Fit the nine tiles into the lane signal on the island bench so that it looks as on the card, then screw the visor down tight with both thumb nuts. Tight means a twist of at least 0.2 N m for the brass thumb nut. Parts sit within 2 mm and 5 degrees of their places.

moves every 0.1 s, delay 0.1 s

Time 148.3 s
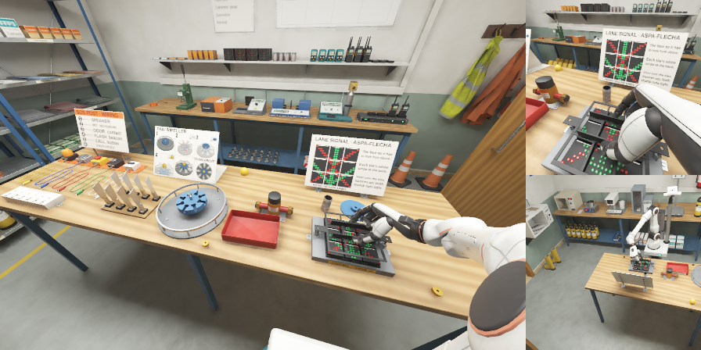C536 R587639351449585515522496597036t521528677i521607678m509564589r485561580l469560572e550535251

R500503499
R501503499
R500502499
R500502499
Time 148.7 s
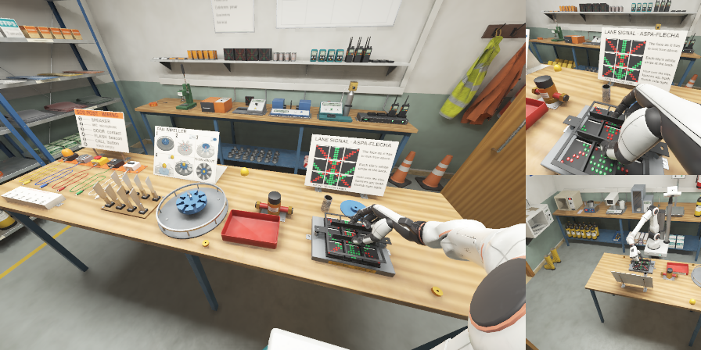C536 R587640350449584516523496597036t521528677i521607678m509564589r485561580l469560572e550535251

R500503500
R500503500
R500503500
R500503499
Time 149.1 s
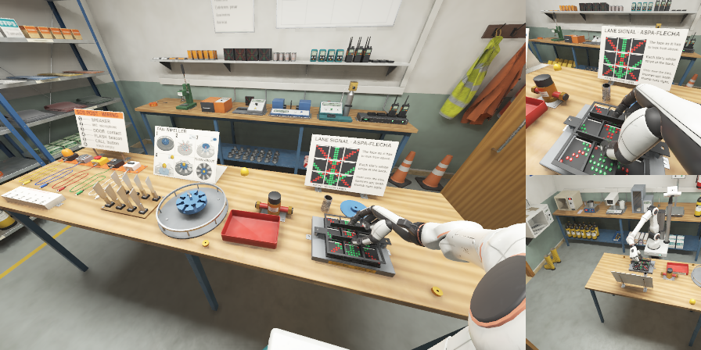C536 R587642350449584515523496597036t521528677i521607678m509564589r485561580l469560572e551535252

R500502499
hold
hold
R500496500
R500492500
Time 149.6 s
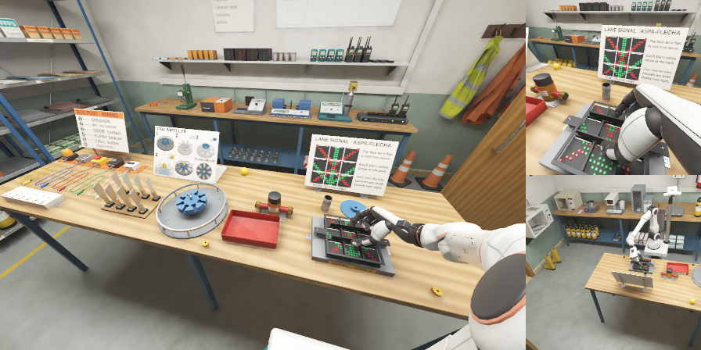C536 R587643350449584515523496597036t521528677i521607678m509564589r485561580l469560572e551535252

R500490499
R500491499
R500494500
R500496500
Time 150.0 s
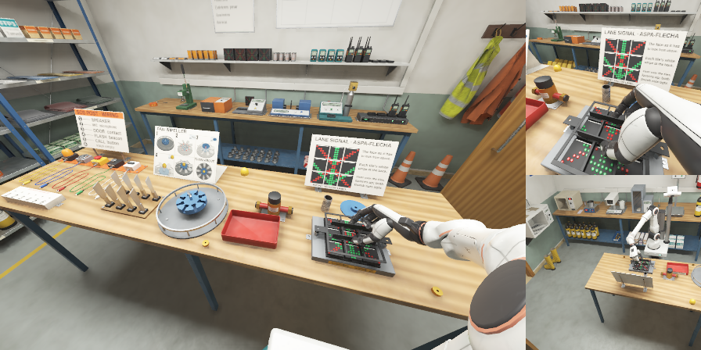C536 R587639350449584516523496597036t521528677i521607678m509564589r485561580l469560572e550535251

R500497500
hold
hold
hold
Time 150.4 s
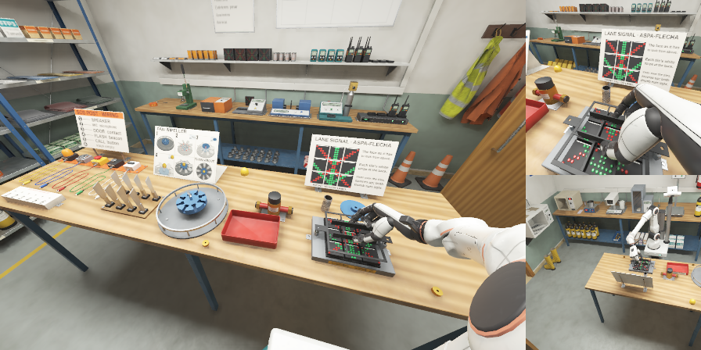C536 R587638350449584515523496597036t521528677i521607678m509564589r485561580l469560572e549535251

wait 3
R500502499
R499504499501501501500
R499504499
R500503499
R500502499
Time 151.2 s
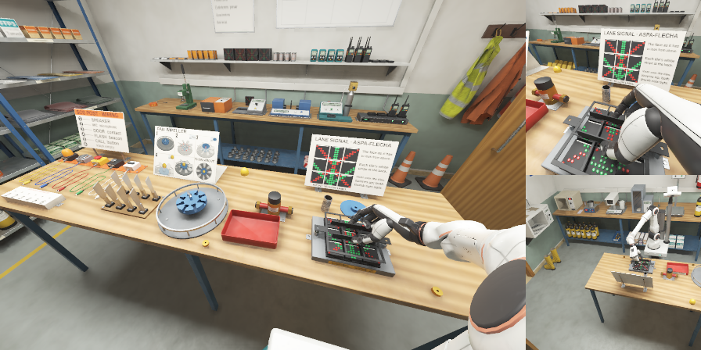C536 R587640350448584517524496597036t521528677i521607678m509564589r485561580l469560572e550535251

R500502499
hold
R501501500
Rt500518497i503480497
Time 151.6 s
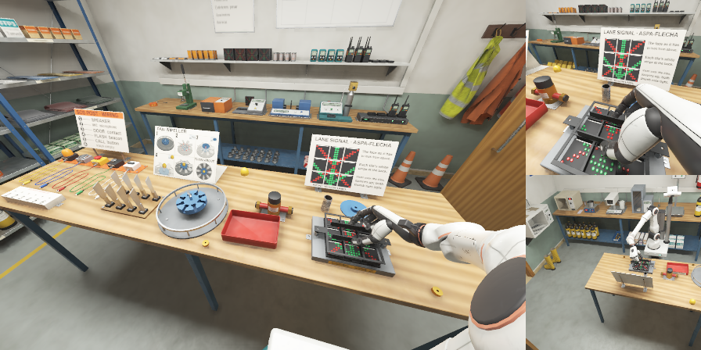C536 R587641350448584517524496597036t521528677i521607678m509564589r485561580l469560572e551535252

R499499500
hold
hold
R500500499
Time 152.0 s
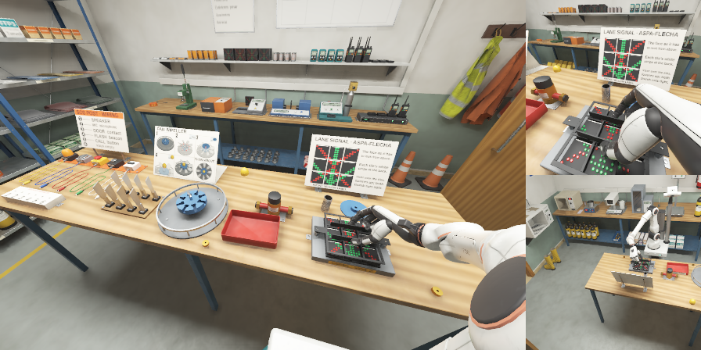C536 R587641350448584517524496597036t521528677i521606678m509564589r485561580l469560572e551535252

hold
R501499499i502482496
hold
R500500500
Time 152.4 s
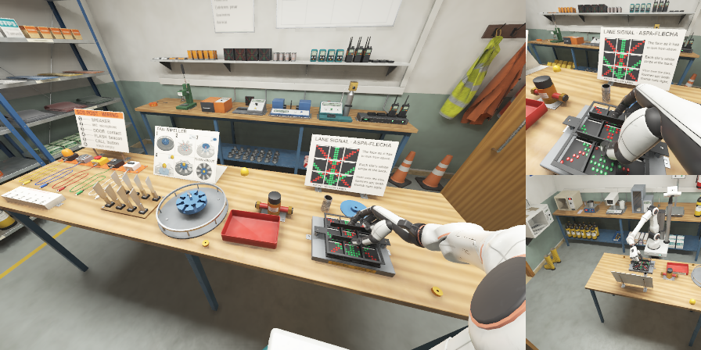C536 R587641350448584517524496597036t521528677i521606678m509564589r485561580l469560572e551535252

R499502500
R499503500
R500503499
hold
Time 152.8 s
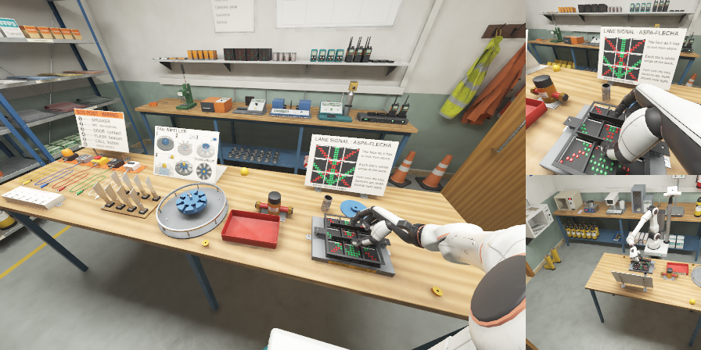C536 R587642350448584517524496597036t520528677i521606678m509564589r485561580l469560572e551535252

R500500500
R500499500t502519496
hold
hold
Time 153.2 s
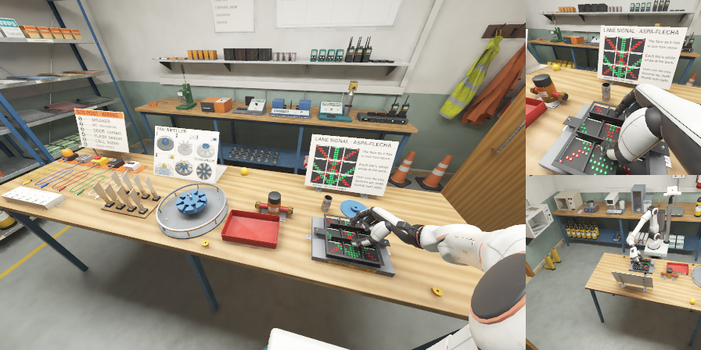C536 R587643350448584517524496597036t521528677i521606678m509564589r485561580l469560572e551535252

R500501499
R500503499
R500503499
R499502498
